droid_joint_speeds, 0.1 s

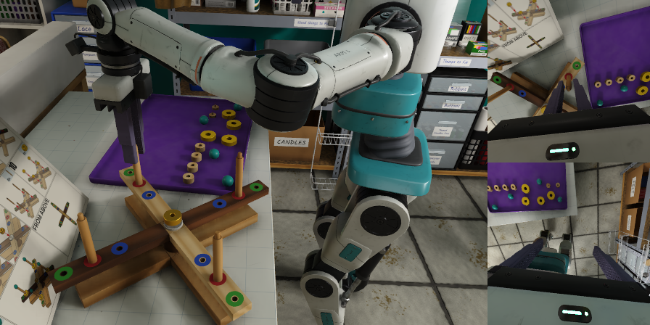R joints 141 38 -92 115 -41 98 -100, 277 -128 347, 0 0 -100, 0 -100 0, 128. L joints 89 67 -78 85 -91 101 24, 475 450 149, 0 0 -100, 12 -99 0, 25. Torso joints 384. Base. Camera 102 991 568, 22 -79 -57, -95 -29 3

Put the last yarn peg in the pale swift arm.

[0.00, 0.00, 0.00, 0.00, 0.00, 0.00, 0.00, 0.00, 0.00, 0.00, 0.00, 0.00, 0.00, 0.00, 0.00, 0.81, 0.000, 0.000, 0.000, 0.00]
